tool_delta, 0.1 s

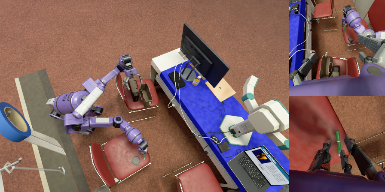R 141 1703 231, 7 100 -3, 97 -7 -23, 38. L 25 1218 723, 33 75 -58, -87 0 -50, 128. Camera 2215, 8 89 45, 100 -9 0

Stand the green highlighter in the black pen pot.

R506502509500500481500 L500500500
